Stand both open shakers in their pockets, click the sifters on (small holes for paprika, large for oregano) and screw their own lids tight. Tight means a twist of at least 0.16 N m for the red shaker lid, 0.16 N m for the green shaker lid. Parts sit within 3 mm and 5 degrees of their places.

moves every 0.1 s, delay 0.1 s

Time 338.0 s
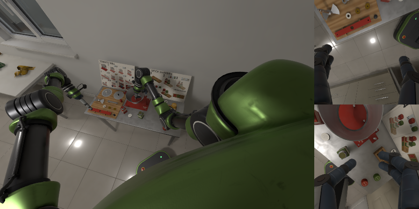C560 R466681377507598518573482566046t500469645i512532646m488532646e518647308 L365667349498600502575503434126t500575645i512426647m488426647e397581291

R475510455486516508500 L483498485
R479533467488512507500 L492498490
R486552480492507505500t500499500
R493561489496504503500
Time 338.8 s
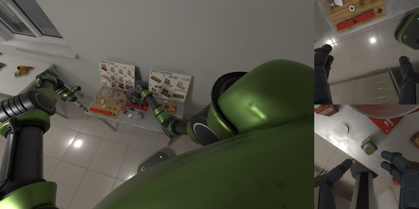C560 R456709359499600499586501550055t500463646i512536647m488536647e521651297 L358667345498600503578504437126t500575645i512426647m488426647e393579288

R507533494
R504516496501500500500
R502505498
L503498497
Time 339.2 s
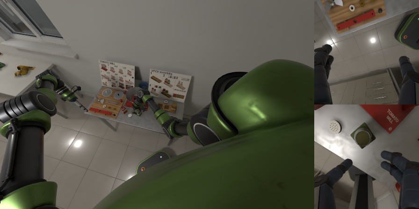C560 R458721358500600499587500550055t500463646i512536647m488536647e522652296 L358667345498600503578504437126t500575645i512426647m488426647e393579288

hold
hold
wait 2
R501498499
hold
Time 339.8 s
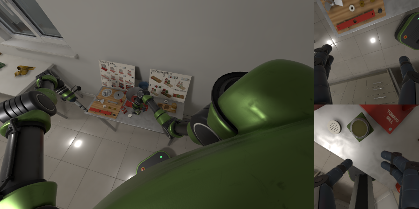C560 R458721358500600500587500550055t500463646i512536647m488536647e523652296 L358667345498600503578503437126t500575645i512426647m488426647e393579288

hold
hold
R496499506500507500500t500501500i500499500m500499500
R490499513500514500500
R483500521500522500500
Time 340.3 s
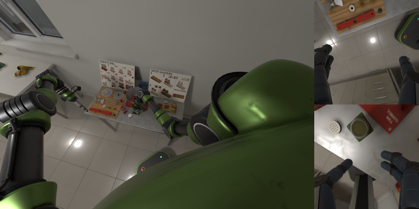C560 R458720358500600500588500548055t500463646i512536647m488536647e522652296 L358667345498600503578504437126t500575645i512426647m488426647e393579288

R480501524501525500500
R480500523501523500500
R485500518501517500500
R492499511501510501500
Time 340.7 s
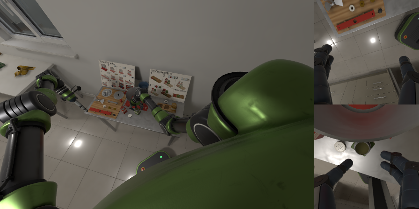C560 R451721366501600500598499522054t500464646i512535647m488535647e518649301 L358667345498600503578504437126t500575645i512426647m488426647e393579288

hold
R500499500
R501499499500500500500
hold
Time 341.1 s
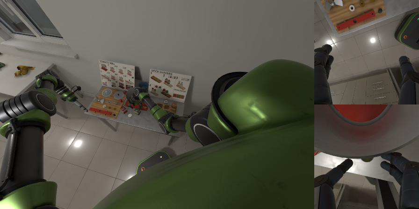C560 R448721369500600500599500513054t500464646i512535647m488535647e517648303 L358667345498600503578503437126t500575645i512426647m488426647e393579288

hold
R501508499t500504500i500496500m500496500
R500517499t500505500i500495500m500495500
R501522499t500505500i500495500m500495500
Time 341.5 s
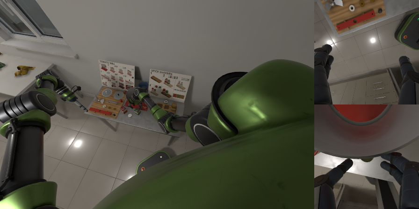C560 R448723369500600500599500513050t500466646i512533647m488533647e516648303 L358667345498600503578504437126t500575645i512426647m488426647e393579288

R500520499t500505500i500494500m500494500
R501513499t500505500i500494500m500494500
Rt500506500i500494500m500494500
Rt500506500i500494500m500494500
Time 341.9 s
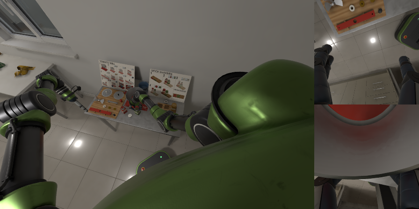C560 R448729369500600500599500513038t500472646i512527647m488527647e515647305 L358667345498600503578503437126t500575645i512426647m488426647e393579288

R501499499t500506500i500494500m500494500
Rt500503499i500498499m500498499
Rt500507497i500495498m500495498
Rt500510496i500493497m500492497
Rt500510497i500492498
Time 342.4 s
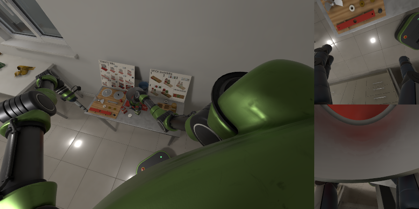C560 R448729369500600500599500513032t500475645i512524647m488524647e515647305 L358667345498600503578503437126t500575645i512426647m488426647e393579288

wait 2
R501487499
R503475499
R508465498
R516464497
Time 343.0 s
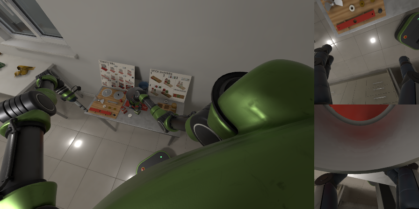C560 R449724369500600500599500513032t500475645i512524647m488524647e517648302 L358667345498600503578503437126t500575645i512426647m488426647e393579288

R526471495
R535480494500501500500
R541490493500503500500
R544496493500507501500
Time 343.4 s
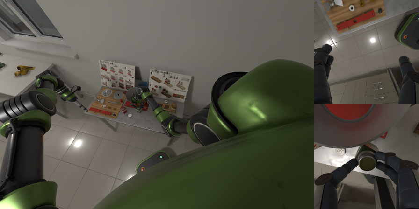C560 R457715368500600501599500513032t500475645i512524647m488524647e522651298 L358667345498600503578503437126t500575645i512426647m488426647e393579288

R544499493500514501500
R544499493501521502500
R544499494501525502500
R545499495501526503500
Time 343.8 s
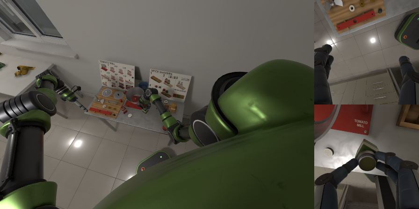C560 R472714366498600501600502498032t500475645i512524647m488524647e531655288 L358667345498600503578503437126t500575645i512426647m488426647e393579288

R544500498501527503500
R544501502502527503500
R543502506502527503500
R542503510502526503500
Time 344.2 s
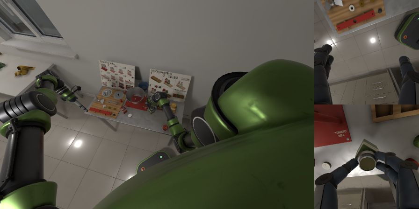C560 R490715366494600504592507461032t500475645i512524647m488524647e539657274 L358667345498600503578504437126t500575645i512426647m488426647e393579288

R542503514501526502500
R541504515501526502500
R540503517501526502500
R540504516502526502500
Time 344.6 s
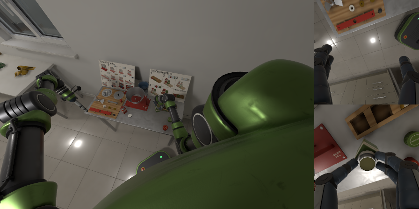C560 R505716372492599507574511433032t500475645i512524647m488524647e540657271 L358667345498600503578504437126t500575645i512426647m488426647e393580288

R540504516502527503500
R539504515502526503500
R535504514501523502500
R528505512501519501500
